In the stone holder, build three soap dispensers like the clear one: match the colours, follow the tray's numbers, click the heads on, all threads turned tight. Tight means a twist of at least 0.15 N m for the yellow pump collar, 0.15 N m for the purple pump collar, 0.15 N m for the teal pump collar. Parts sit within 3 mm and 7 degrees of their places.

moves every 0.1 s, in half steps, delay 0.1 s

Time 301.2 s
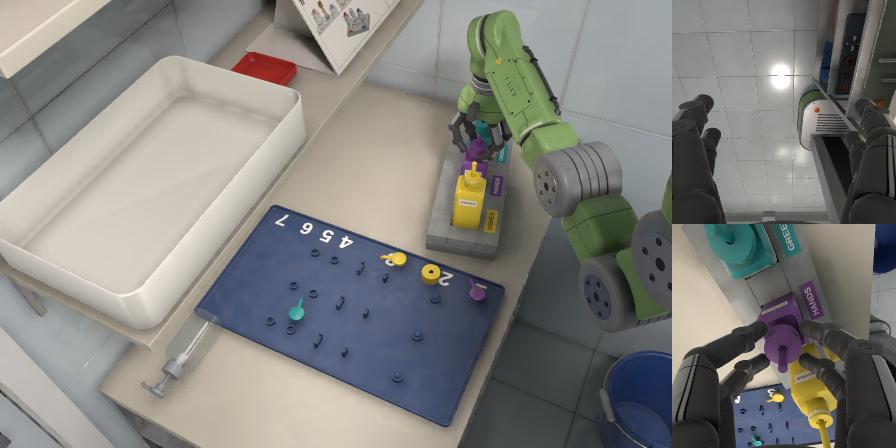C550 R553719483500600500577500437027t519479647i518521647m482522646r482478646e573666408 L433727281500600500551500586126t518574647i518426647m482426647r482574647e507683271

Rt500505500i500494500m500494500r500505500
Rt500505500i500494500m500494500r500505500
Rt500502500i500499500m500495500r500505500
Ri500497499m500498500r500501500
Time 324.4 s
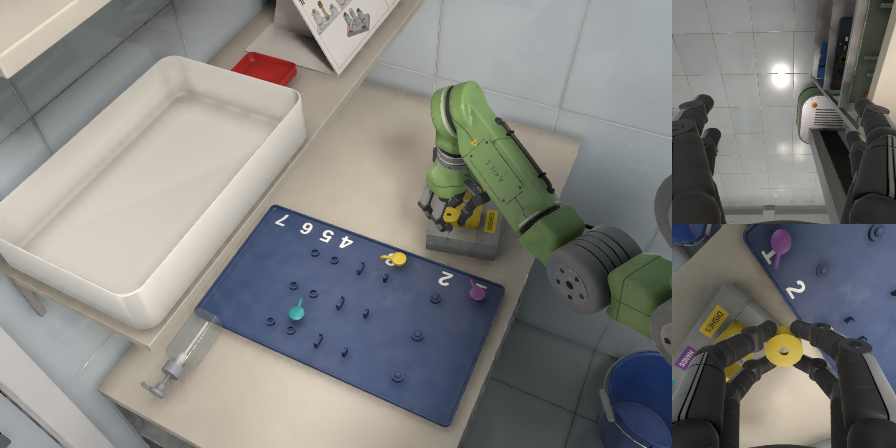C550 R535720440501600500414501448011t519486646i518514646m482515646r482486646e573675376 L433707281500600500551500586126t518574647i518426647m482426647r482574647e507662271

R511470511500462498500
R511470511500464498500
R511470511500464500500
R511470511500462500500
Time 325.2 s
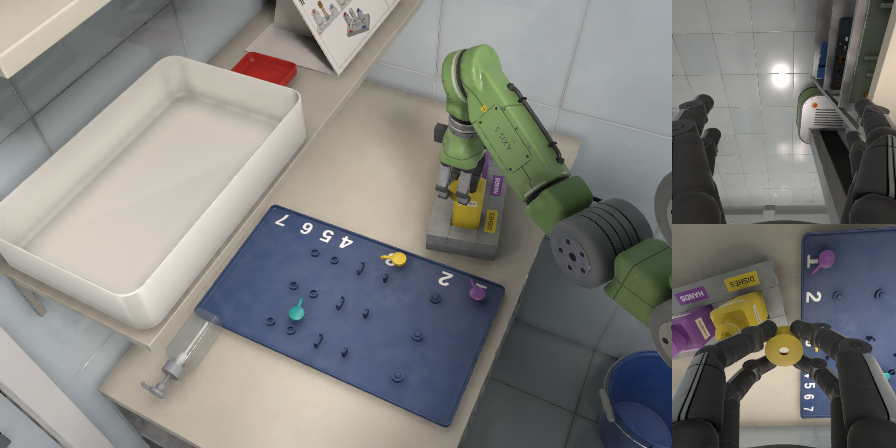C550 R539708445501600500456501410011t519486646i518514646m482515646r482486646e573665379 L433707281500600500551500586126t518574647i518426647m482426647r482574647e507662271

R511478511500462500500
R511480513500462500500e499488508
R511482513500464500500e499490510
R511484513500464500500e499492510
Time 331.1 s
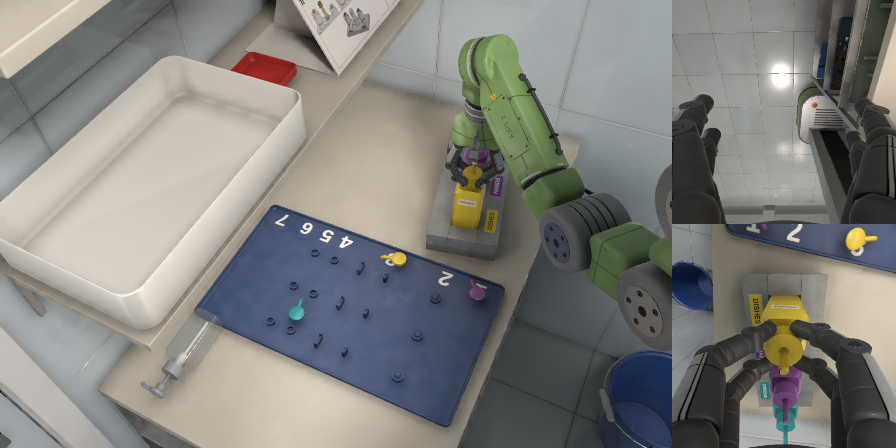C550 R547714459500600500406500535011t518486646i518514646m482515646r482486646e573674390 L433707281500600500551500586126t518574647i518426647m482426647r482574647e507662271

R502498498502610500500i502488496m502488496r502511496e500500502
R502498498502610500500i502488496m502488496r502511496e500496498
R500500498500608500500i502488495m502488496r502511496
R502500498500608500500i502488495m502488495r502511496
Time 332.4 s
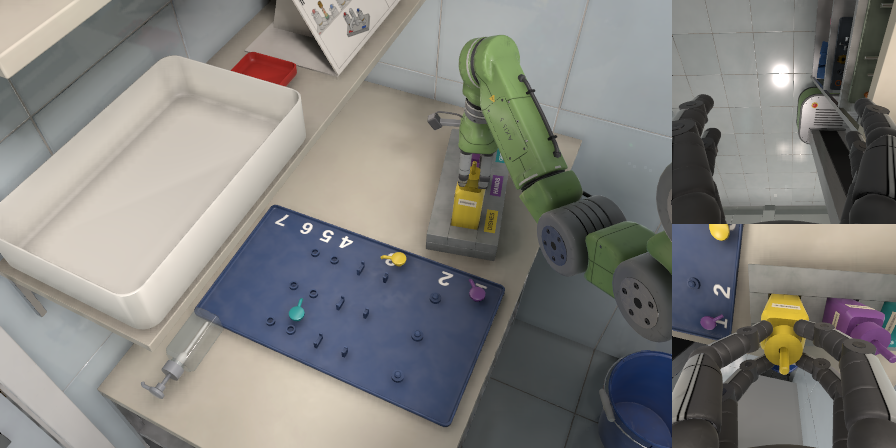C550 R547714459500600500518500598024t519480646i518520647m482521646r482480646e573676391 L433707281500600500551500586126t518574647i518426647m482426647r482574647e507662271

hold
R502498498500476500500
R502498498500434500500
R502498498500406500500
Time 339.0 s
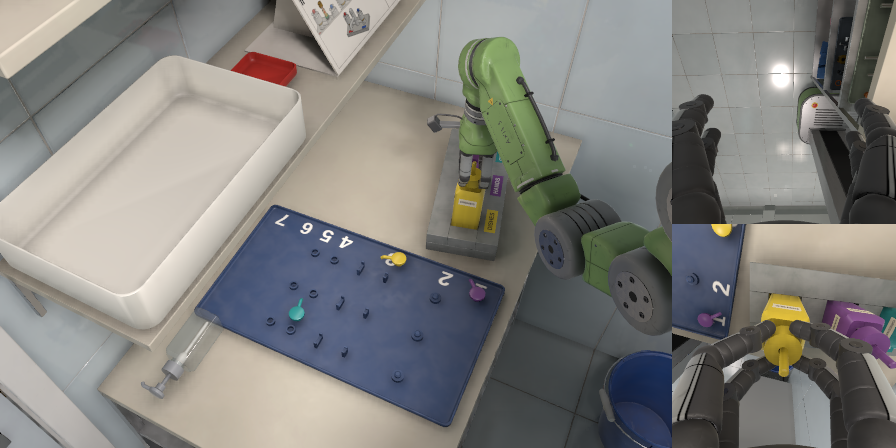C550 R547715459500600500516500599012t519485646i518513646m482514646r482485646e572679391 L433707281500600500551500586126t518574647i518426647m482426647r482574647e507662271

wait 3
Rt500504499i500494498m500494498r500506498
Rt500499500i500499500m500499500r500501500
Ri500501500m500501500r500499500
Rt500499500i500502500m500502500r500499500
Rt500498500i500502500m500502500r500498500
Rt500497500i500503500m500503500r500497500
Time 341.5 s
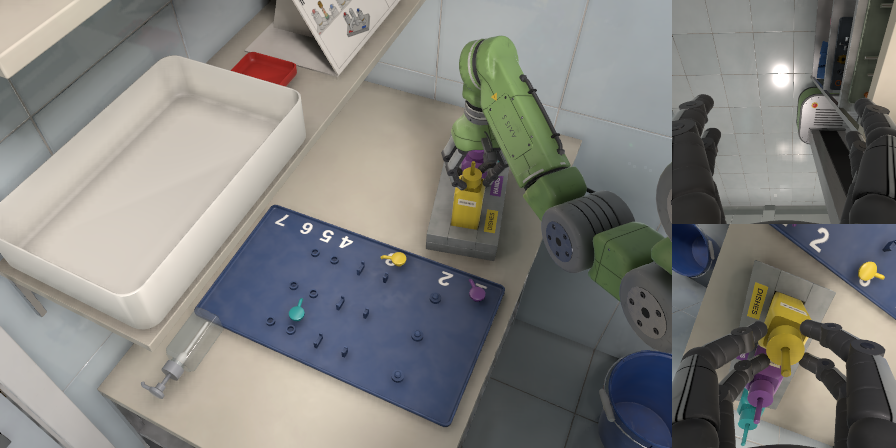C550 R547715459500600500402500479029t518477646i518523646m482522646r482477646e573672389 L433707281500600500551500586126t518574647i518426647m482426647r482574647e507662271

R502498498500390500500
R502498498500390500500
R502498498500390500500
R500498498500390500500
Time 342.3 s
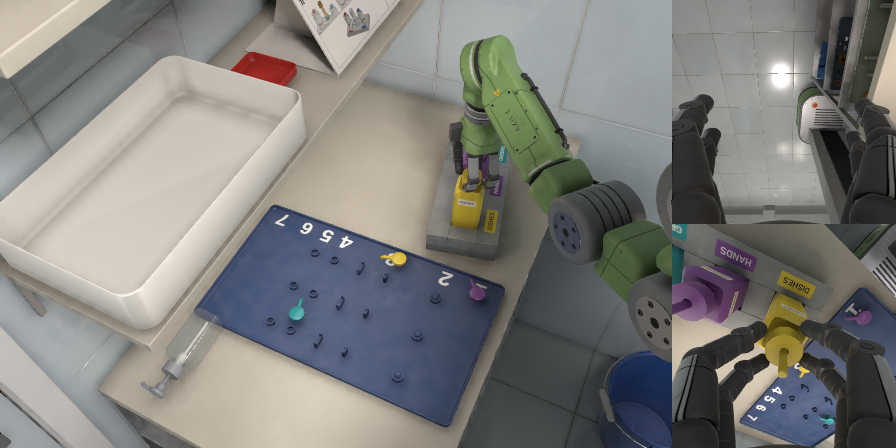C550 R547715459500600500536500407029t518477646i518523646m482522646r482477646e574664387 L433707281500600500551500586126t518574647i518426647m482426647r482574647e507662271

R500498498500390500500
R502498498500390500500
R502500498500390500500
R502498498500390500500
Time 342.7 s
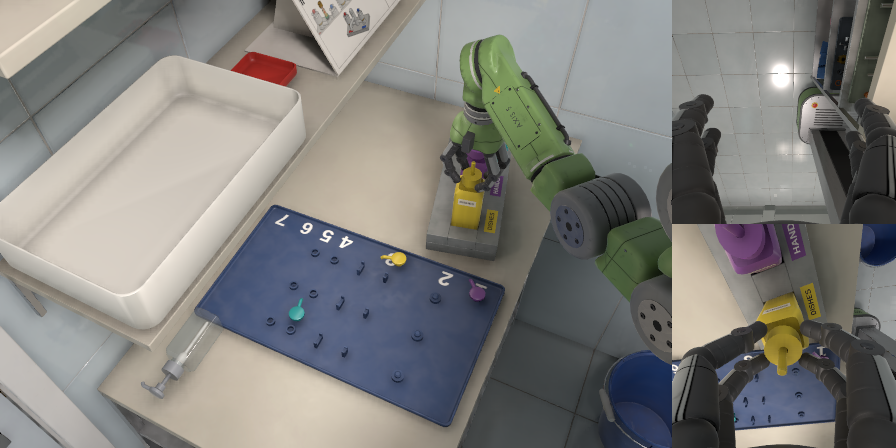C550 R547715459500600500593500463029t518477646i518523646m482522646r482477646e574661387 L433707281500600500551500586126t518574647i518426647m482426647r482574647e507662271

R502498498500390500500
R502498498500390502500
R502498498500414500500e500496502
R502498498500458500500
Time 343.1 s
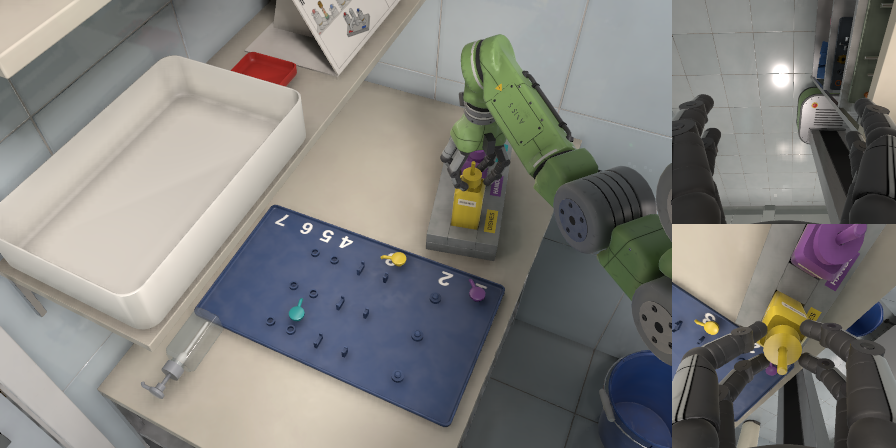C550 R547715459500600500595500531029t518477646i518523646m482522646r482477646e574658387 L433707281500600500551500586126t518574647i518426647m482426647r482574647e507662271

hold
hold
Rt500504500i500496500m500496500r500505500
hold
Rt500504500i500496500m500496500
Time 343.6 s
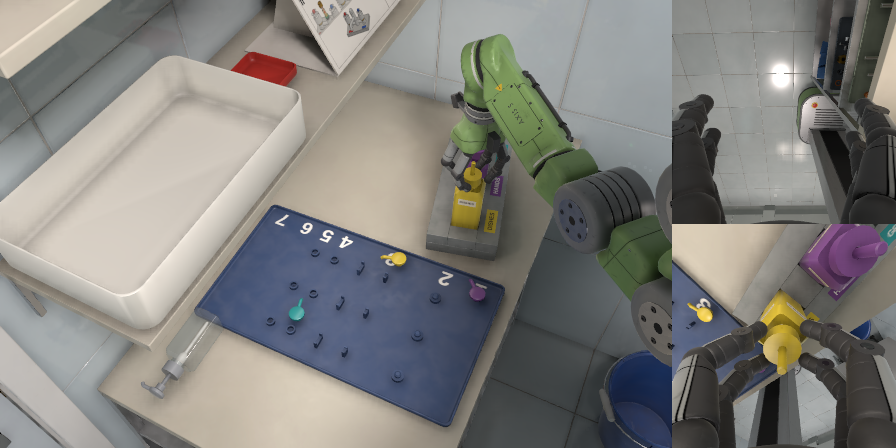C550 R547715459500600500592500540028t518478646i518522646m482522646r482478646e574658387 L433707281500600500550500586126t518574647i518426647m482426647r482574647e507662271

Rt500504500i500496500m500496500r500505500
Rt500504500i500496500m500496500r500505500
Rt500504500i500496500m500496500
Rt500499500i500496500m500495500r500505500
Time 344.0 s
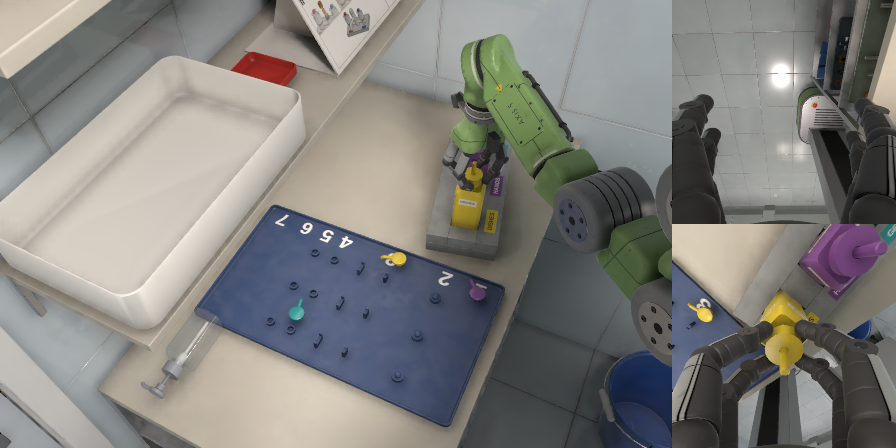C550 R547714459500600500592500540017t518484646i518517646m482517647r482484647e574658387 L433707281500600500550500586126t518574647i518426647m482426647r482574647e507662271

Rt500501500i500497499m500497499r500503499
Rt500505498i500493497m500493497r500508497
Rt500509497i500490496m500490496r500512495
R500500498500524500500t500506498i500493497m500492497r500509496
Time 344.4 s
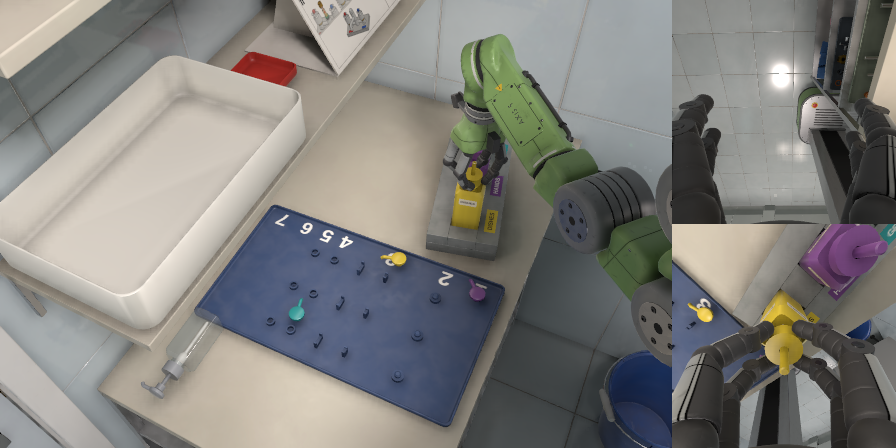C550 R547715459500600500592500540014t518485646i518515646m482515646r482486646e574658387 L433707281500600500551500586126t518574647i518426647m482426647r482574647e507662271

R500498498500564500500
R502498498500594500500t500505498i500493497m500492497
R502498498500604500500t500506498i500492497m500491497r500509497
R502500498500606500500t500507497i500490496m500490496r500510496
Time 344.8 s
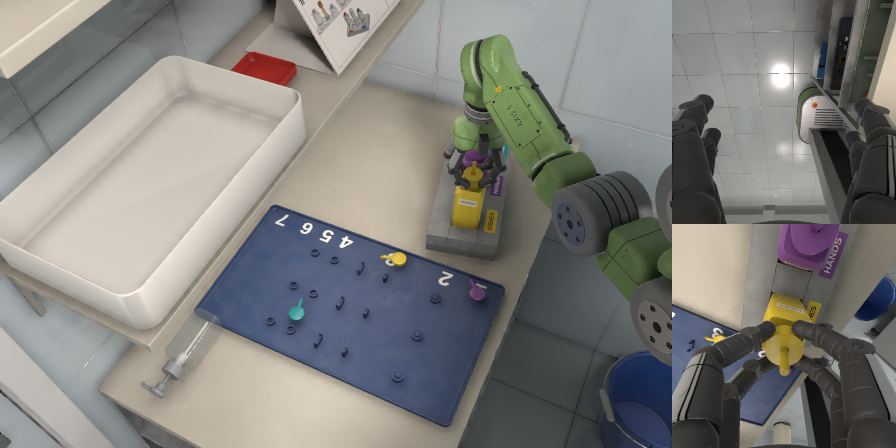C550 R547715459500600500600500491014t518485646i518515646m482515646r482486646e574660387 L433707281500600500551500586126t518574647i518426647m482426647r482574647e507662271

R502500498500606500500i500489496m500488495r500512495
R502498498500606500500t500507497
R502498498500606500500
R500498498500606500500t500507497m500489496
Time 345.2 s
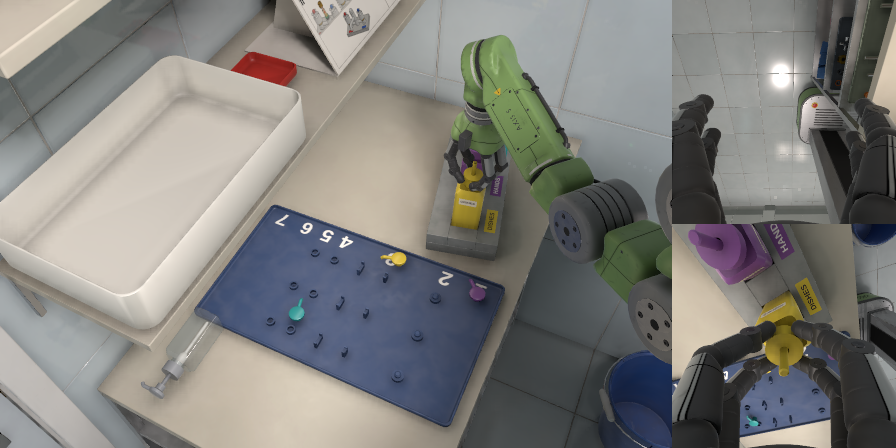C550 R547715459500600500564500423013t518486646i518515646m482514646r482486646e574665387 L433707281500600500551500586126t518574647i518426647m482426647r482574647e507662271

R500500498500606500500
R500500500500606500500
R502498498500606498500
R502498498500606500500
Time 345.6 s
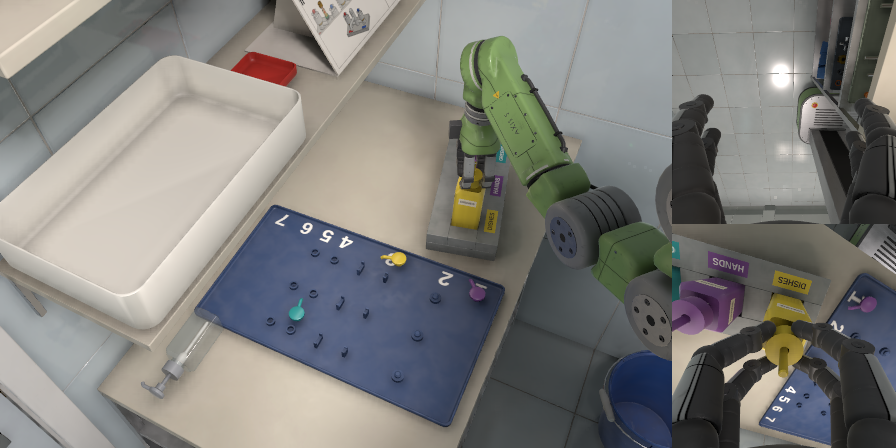C550 R547715459500600500491500400013t519486646i518515646m482514646r482486646e574669388 L433707281500600500551500586126t518574647i518426647m482426647r482574647e507662271

R502498498500606500500
R502500498500606500500
R500498498500604500500
R500500498500604500500
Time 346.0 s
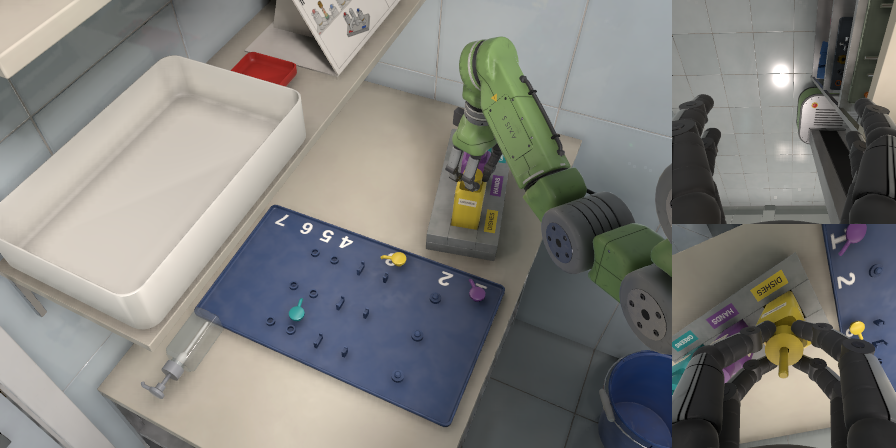C550 R547715459500600500423500436013t519486646i518515646m482514646r482486646e573673389 L433707281500600500551500586126t518574647i518426647m482426647r482574647e507662271

R502498498500606500500
R502498498500606500500e498504504
R502498500500606500500
R502500498500606500500e500502504
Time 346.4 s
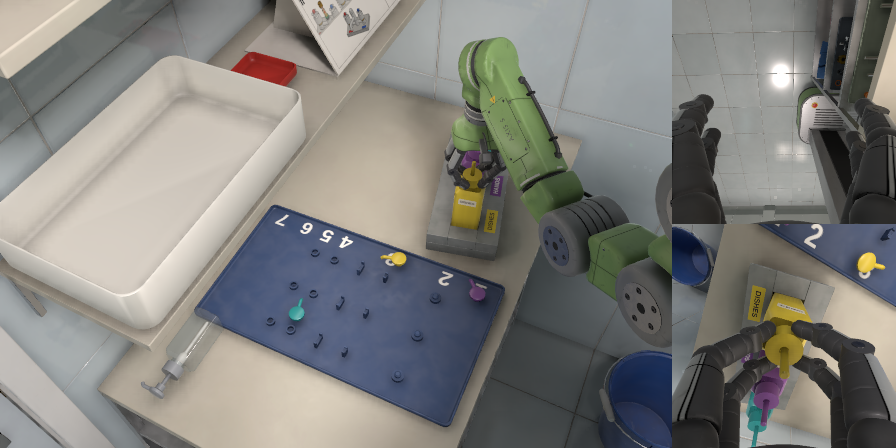C550 R547715459500600500400500508013t519486646i518515646m482514646r482486646e573675390 L433707281500600500551500586126t518574647i518426647m482426647r482574647e507662271

R502500498500606500500e500498502
R502498498500606500500
R502498498500606500500
R502498498500582500500
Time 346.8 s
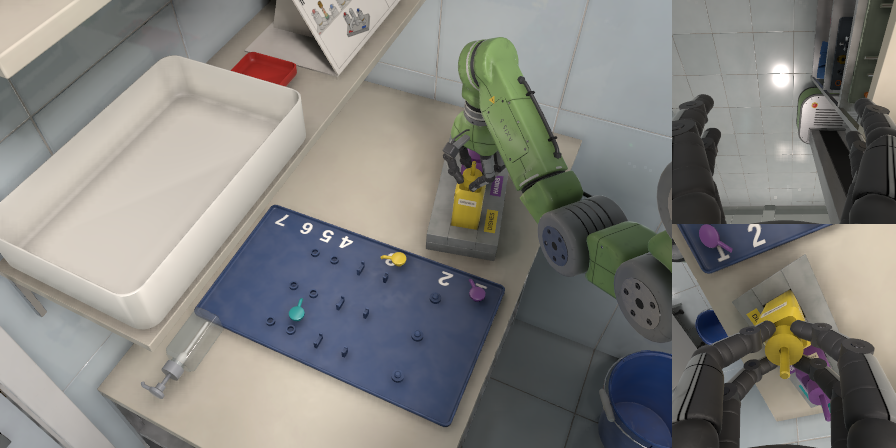C550 R547715459500600500435500576012t519485646i518514645m482515646r482487646e573676390 L433707281500600500551500586126t518574647i518426647m482426647r482574647e507662271

R502498498500542500500i500492497r500509496
Ri500491497r500510496e503488494
hold
hold
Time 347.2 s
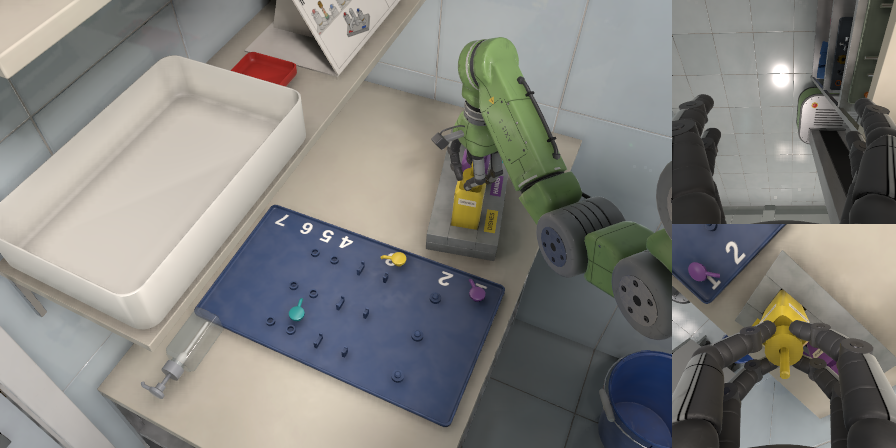C550 R547715459500600500458500591011t519486645i518513645m482514646r482488645e573677391 L433707281500600500550500586126t518574647i518426647m482426647r482574647e507662271

Re500494496
hold
hold
hold
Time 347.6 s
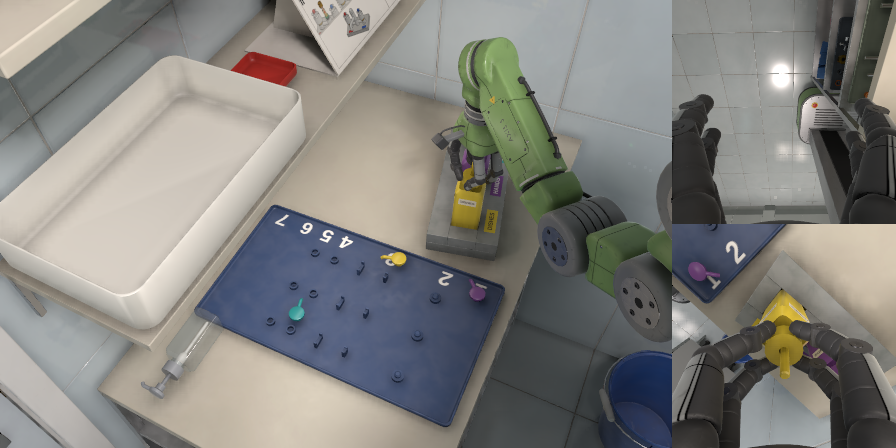C550 R547715459500600500458500591011t519486645i518513645m482514646r482488646e573676390 L433707281500600500551500586126t518574647i518426647m482426647r482574647e507662271

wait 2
Rt500503499i500496498m500494498r500505498
Rt500495500i500505500m500503499r500495500
Rt500490501i500511501m500510501r500488501
Rt499490501i500513502m500511501r500487501
Ri500512502m500510501r500488501
Ri500505500m500504500r500495500
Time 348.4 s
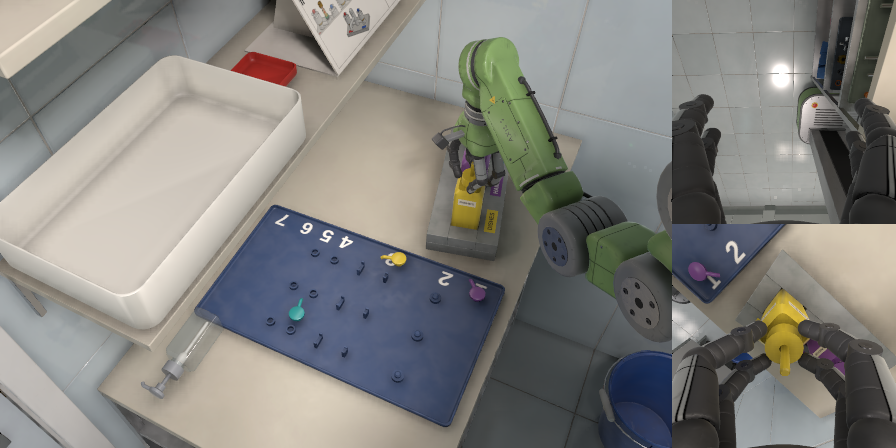C550 R547715459500600500459500591033t518475646i518525647m482525647r482476646e573676390 L433707281500600500551500586126t518574647i518426647m482426647r482574647e507662271

Ri500501500r500499500
Ri500499500m500499500
Rr500501500
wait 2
R500486498
R500472498
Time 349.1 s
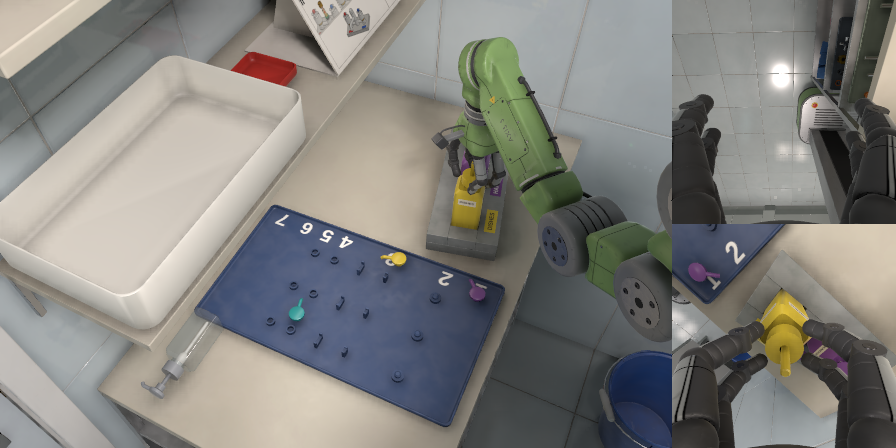C550 R547715459500600500459500591035t518475647i518525647m482525647r482475646e573676390 L433707281500600500551500586126t518574647i518426647m482426647r482574647e507662271

R502452498
R500440498i500501500m500501500r500499500
R495446493502496500500
R487462489502488498500
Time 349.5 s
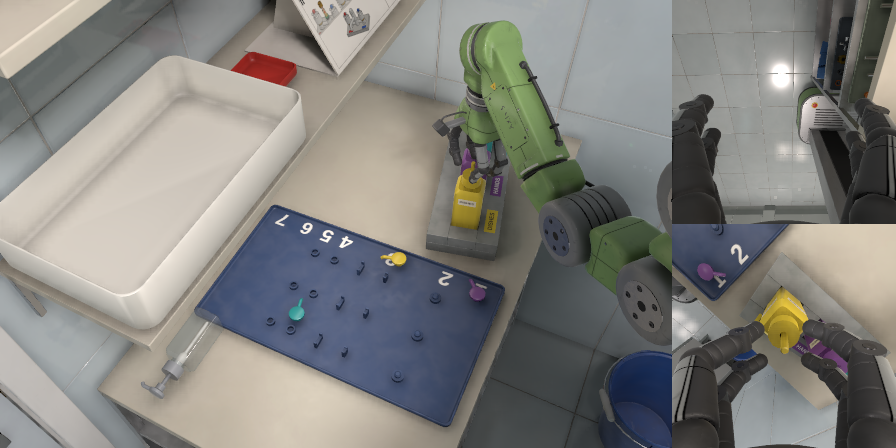C550 R547706459500600500459500591035t518475647i518525647m482525647r482475646e572670391 L433707281500600500551500586126t518574647i518426647m482426647r482574647e507662271

R474482482500480496500
R458498474503472494500
R449510469505466494500
R445520467505464494500
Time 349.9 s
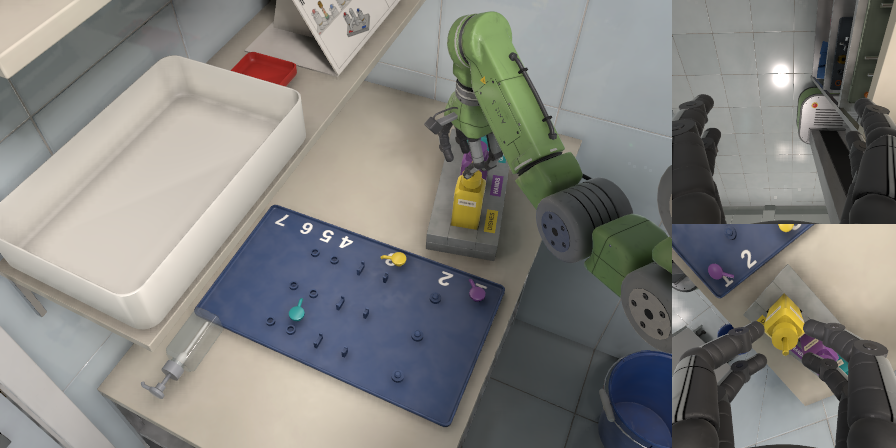C550 R541702456503600502447500585035t518475647i518526647m482526647r482474646e570667389 L433707281500600500550500586126t518574647i518426647m482426647r482574647e507662271

R443526465505466492500
R441528462507466493500
R439530462507466495500
R437532462506466497500
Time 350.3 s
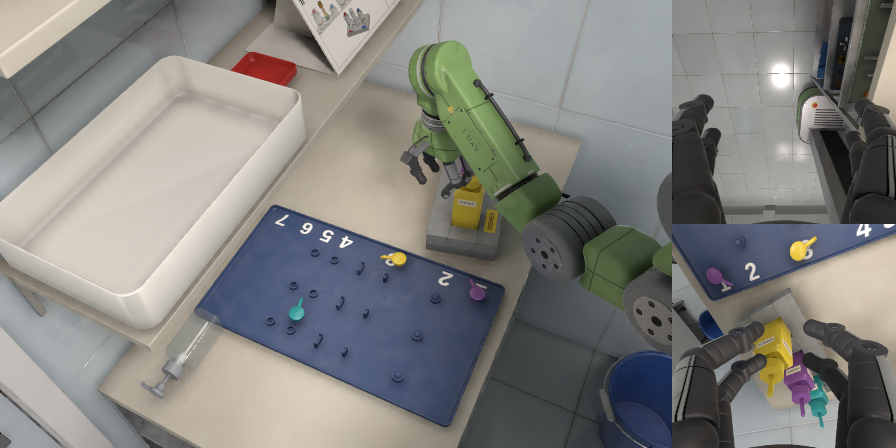C550 R529707448507600507427500568035t518475647i518526647m482526647r482474646e565671384 L433707281500600500551500586126t518574647i518426647m482426647r482574647e507662271

R435532462508464497500
R435534460508464497500
R436536458508466497500
R435534460508466497500
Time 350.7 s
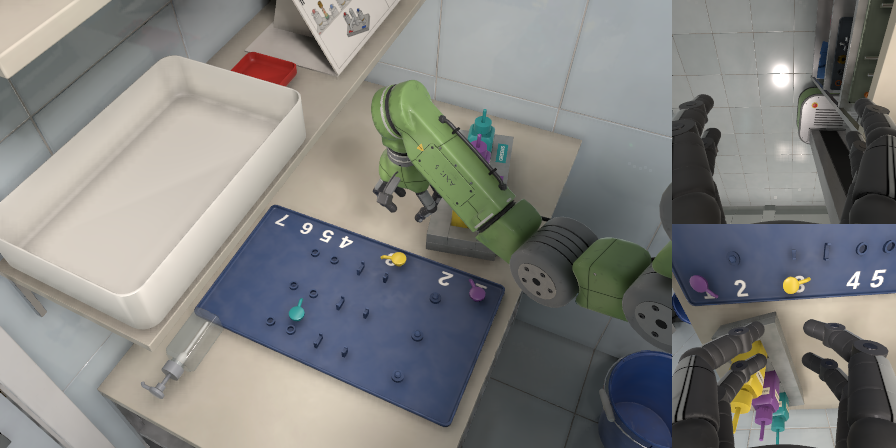C550 R515714441508599514411500546036t518475647i518526647m482526647r482474646e561677379 L433707281500600500551500586126t518574647i518426647m482426647r482574647e507662271

R435534460510466497500
R435536460510466499500
R435534460510464501500
R435534460510464501500
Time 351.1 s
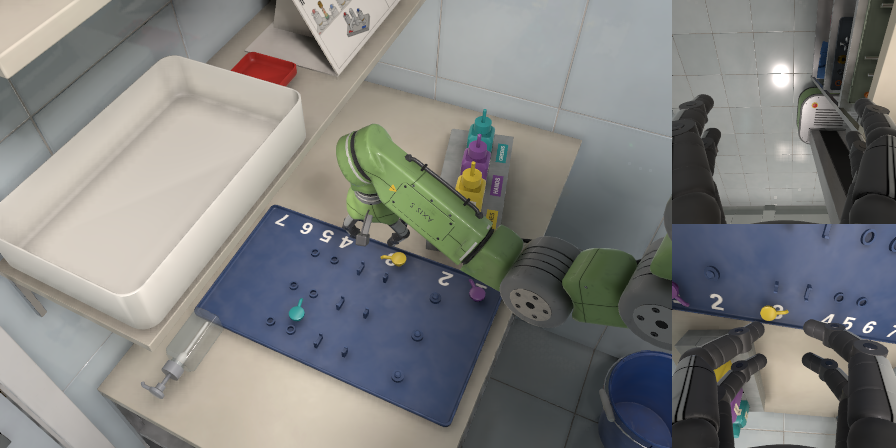C550 R498723431505597524402501519036t518475647i518526647m482526647r482474646e556682373 L433707281500600500551500586126t518574647i518426647m482426647r482574647e507662271

R435534460510466501500
R435536460510466501500
R435536460510464501500 L502498500
R437536460510464503500
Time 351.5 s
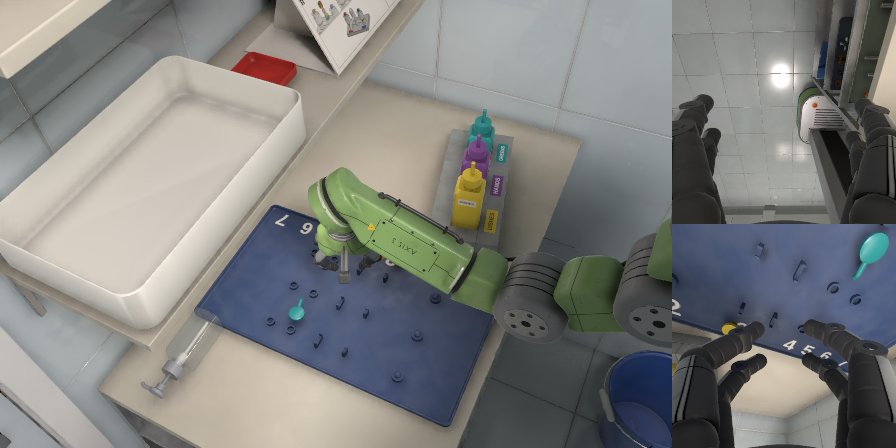C550 R485730424500595531400501497036t518475647i518526647m482526647r482474646e553683370 L433707281500600500551500586126t518574647i518426647m482426647r482574647e508662271

R437534462510466505500
R437534462510466505500
R441532464508466503500
R449530469508470505500
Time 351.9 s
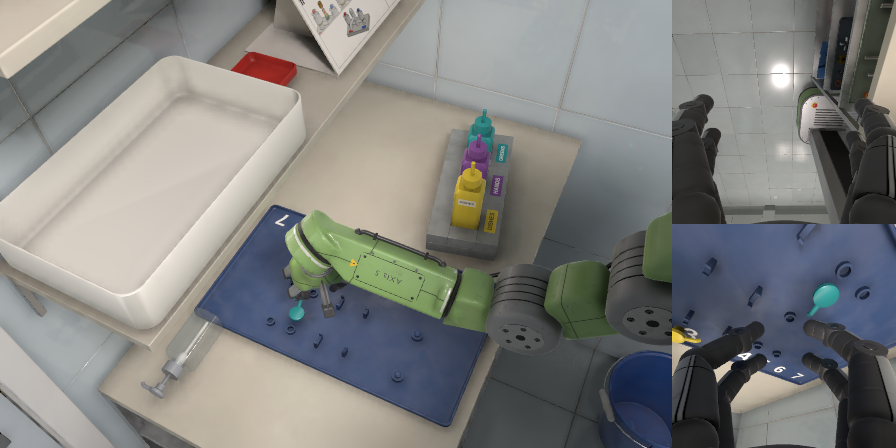C550 R471738415490593536404500471036t518475647i518526647m482526647r482474646e550685366 L433707281500600500551500586126t518574647i518426647m482426647r482574647e507662271

R464522477506478505500
R479512486502486502500
R490504495
R500500500500498502500
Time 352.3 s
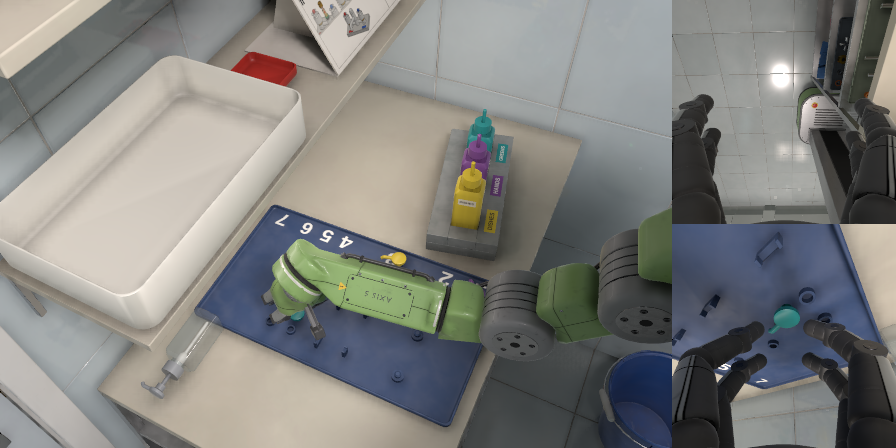C550 R462743410482591538410501456036t518475647i518526647m482526647r482474646e547685364 L433707281500600500551500586126t518574647i518426647m482426647r482574647e507662271

R504500500
hold
hold
hold
R502498502
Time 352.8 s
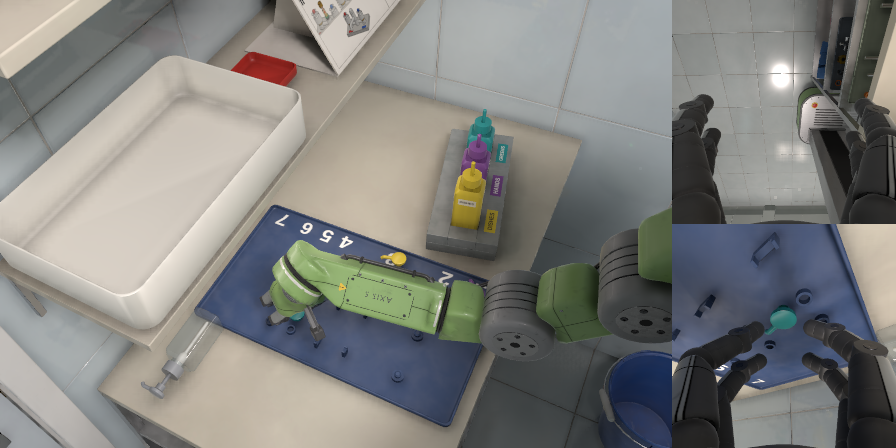C550 R461743410481591537411500455036t518475647i518526647m482526647r482474646e547685364 L433707281500600500551500586126t518574647i518426647m482426647r482574647e507662271

hold
R504498502
hold
hold
hold
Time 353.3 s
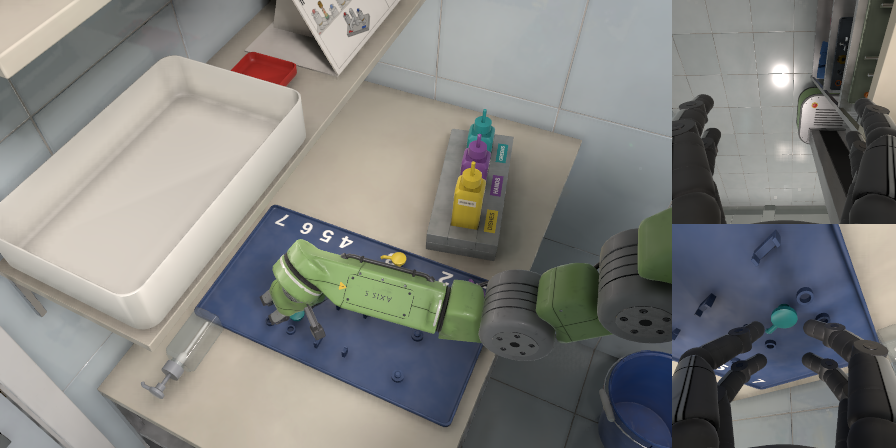C550 R461743410481591537411500455036t518475647i518526647m482526647r482474646e547685364 L433707281500600500551500586126t518574647i518426647m482426647r482574647e507662271

R500504502
R497512506
R497524510
R497530512
R497526510
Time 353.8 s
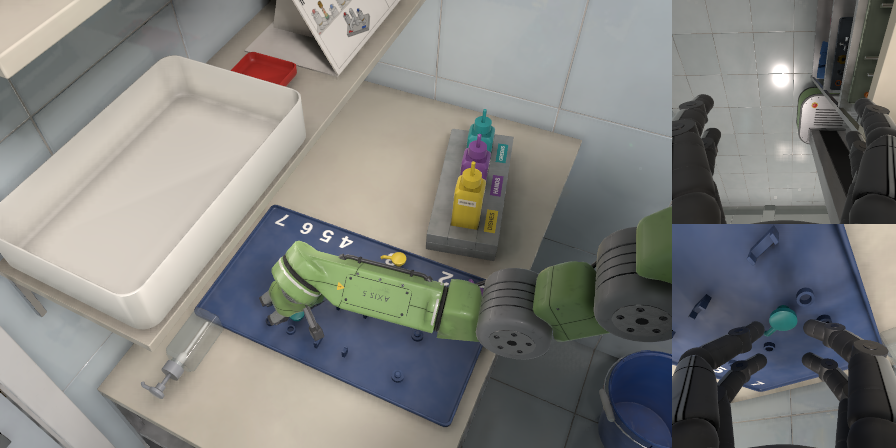C550 R460746411481591538411500455036t518475647i518526647m482526647r482474646e546684365 L433707281500600500551500586126t518574647i518426647m482426647r482574647e507662271

R499516506
R502506504
R502500500
hold
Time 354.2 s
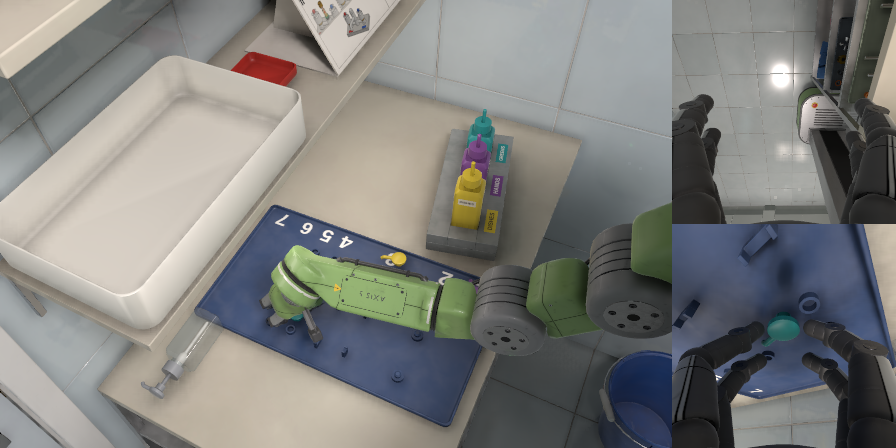C550 R460750413481591538411500455036t518475647i518526647m482526647r482474646e545684366 L433707281500600500551500586126t518574647i518426647m482426647r482574647e507662271

Rt500503500i500497500m500497500r500502500
Rt500505500i500494500m500495500r500505500
Rm500495500
Rt500505500i500494500m500495500r500505500
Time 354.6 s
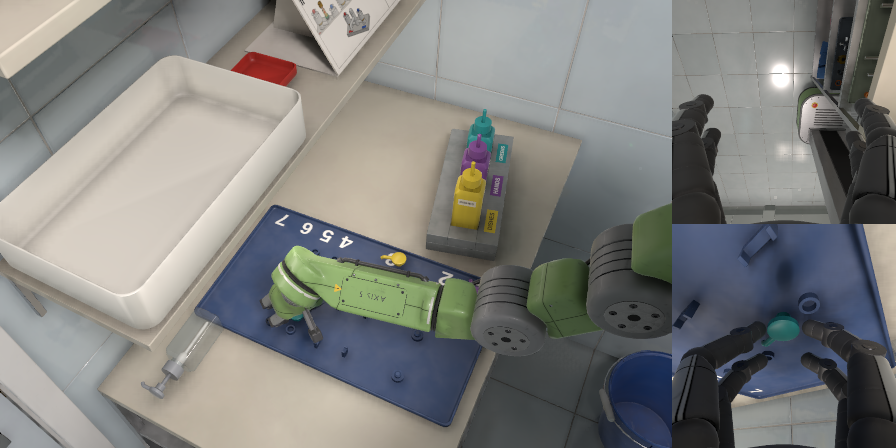C550 R460750413481591538411500455031t518477647i518524647m482524647r482475646e545684366 L433707281500600500551500586126t518574647i518426647m482426647r482574647e507662271

Rt501500500i500499500m500495500r500505500
Rm500495500r500505500
Rm500495500r500505500
Rm500495500r500505500
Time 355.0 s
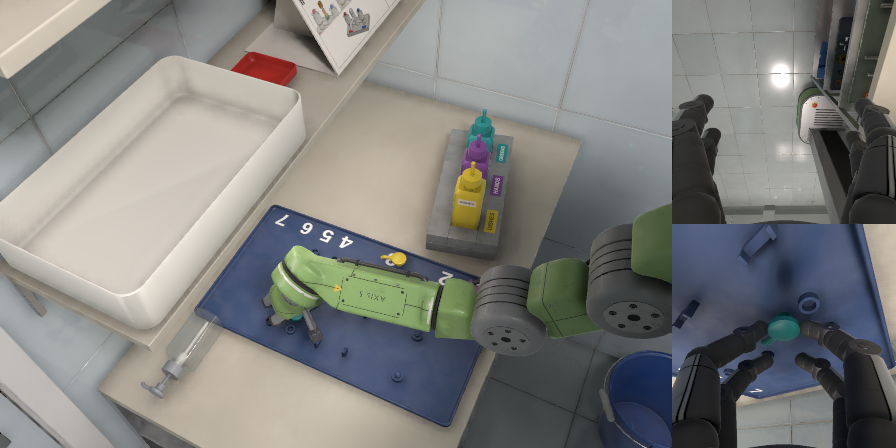C550 R460750413481591537411500455028t519478647i518522647m482518647r482481646e545684366 L433707281500600500551500586126t518574647i518426647m482426647r482574647e507662271

Rm500495500r500505500
Rm500495500r500505500
Rm500495500r500505500
Rm500495500r500505500
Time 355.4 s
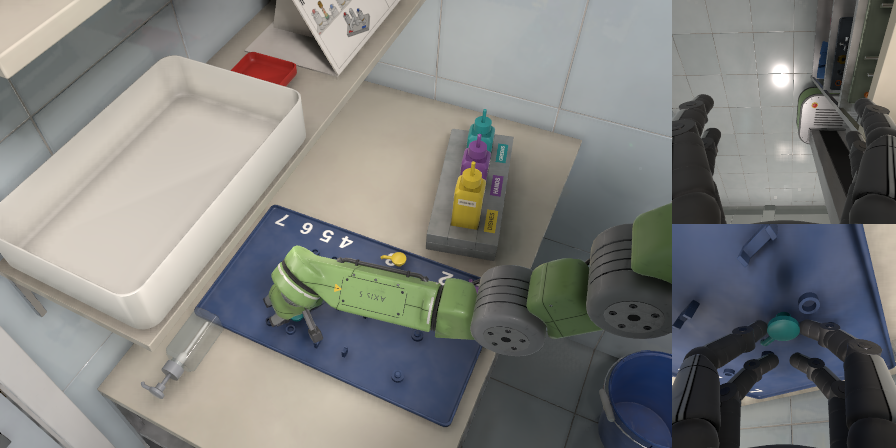C550 R460750413481591537411500455028t519478647i518522647m482512647r482487647e545684366 L433707281500600500551500586126t518574647i518426647m482426647r482574647e507662271

Rm500495500r500505500
Rm500495500r500505500
Ri500497499m500499499r500501499
Rt499505498i500492497m500495497r500505497
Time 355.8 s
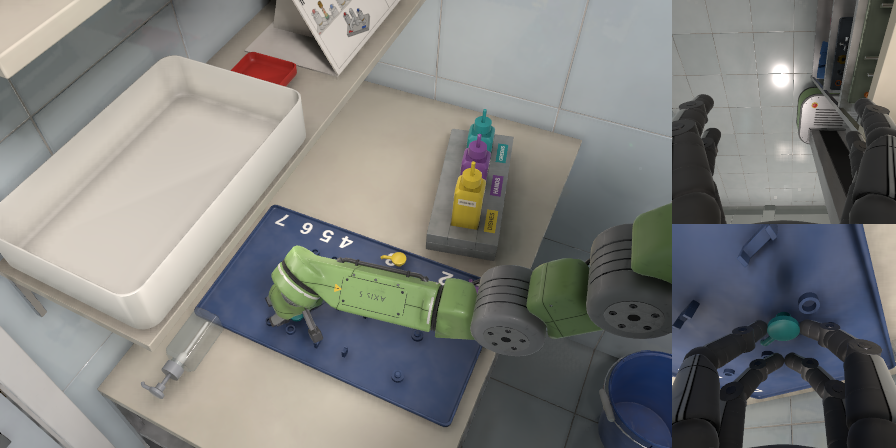C550 R460750413481591537411500455028t519478647i518522647m482507647r482492647e545684366 L433707281500600500551500586126t518574647i518426647m482426647r482574647e507662271

Rm500494497r500506497
Rt500506499
Rt500505499r500505498
hold
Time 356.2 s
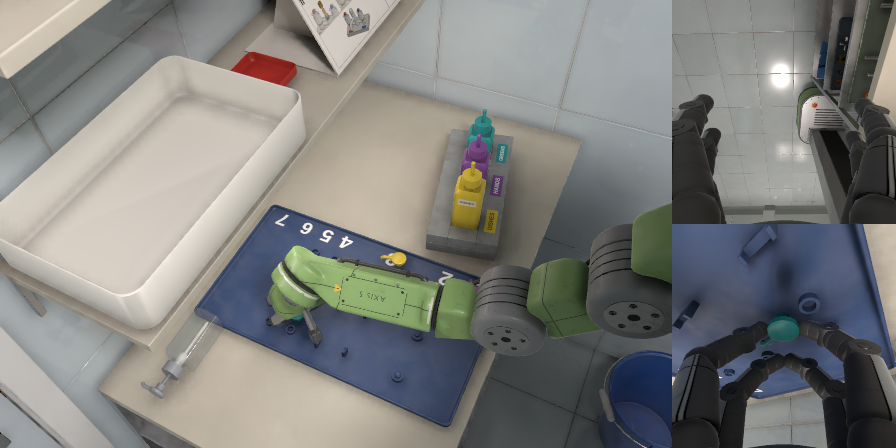C550 R460750413481591537411500455025t518479646i518520646m482506646r482494646e545684366 L433707281500600500551500586126t518574647i518426647m482426647r482574647e507662271

hold
R502486502
R506474505
R517460514500506500500
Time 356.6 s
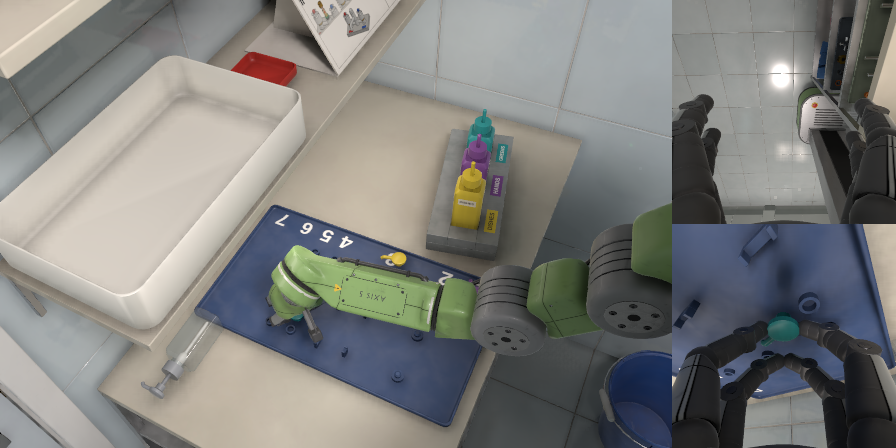C550 R460749413481591537411500455025t518479647i518521646m482506646r482493646e545684366 L433707281500600500551500586126t518574647i518426647m482426647r482574647e507662271

R532454527500514500500
R548452545500522500500
R565456560500530500500
R574462567500534500500
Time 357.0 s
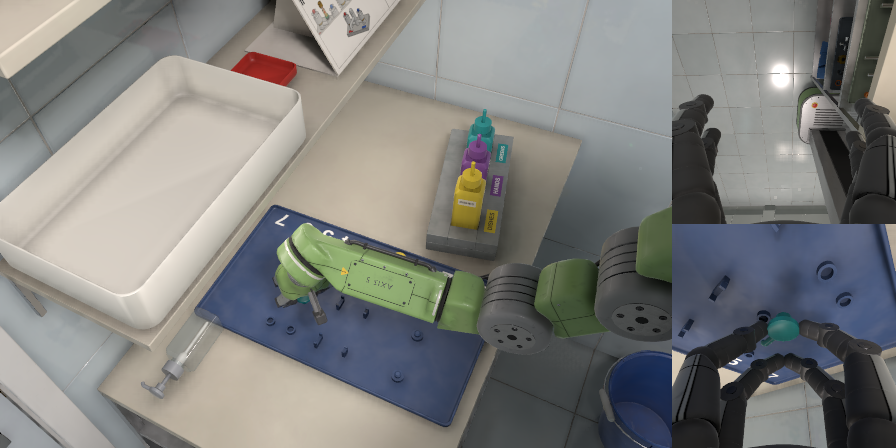C550 R466740419484591539407500463025t518479647i518521646m482506646r482493646e548684367 L433707281500600500551500586126t518574647i518426647m482426647r482574647e507662271

R578468571500536498500
R578470571500536498500
R578468573500536498500
R578470573502536498500
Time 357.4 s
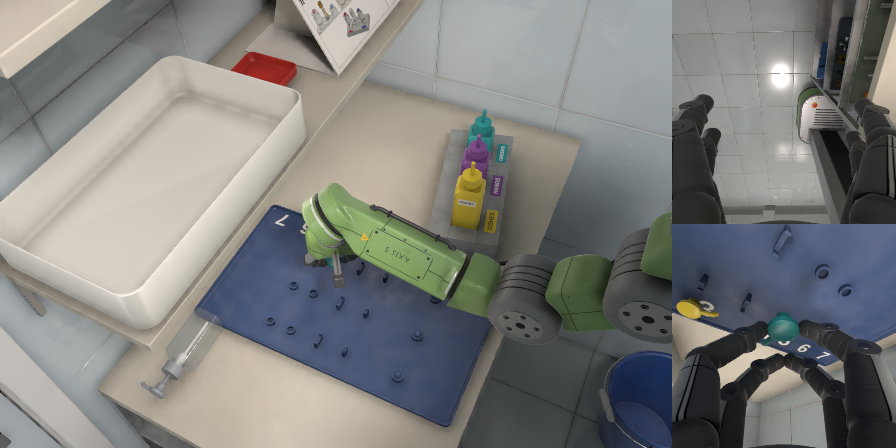C550 R481733434494591541401499488025t518479647i518521646m482506646r482493646e553685371 L433707281500600500551500586126t518574647i518426647m482426647r482574647e507662271

R578470573502536498500
R578470571500536498500i499493499
R576468571500534500500i499493499
R576470571500534500500i499493498
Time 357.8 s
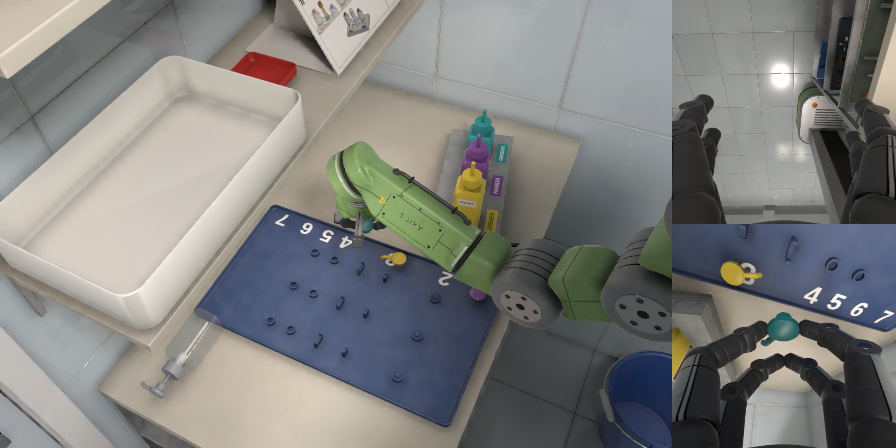C550 R498727449506591542401500514025t518479647i518521646m482506646r482493646e555683377 L433707281500600500551500586126t518574647i518426647m482426647r482574647e507662271

R578470573500536498500i499493498
R576470573500536498500i499493498
R576470573502534500500i498494498
R576470573502534500500i498494498
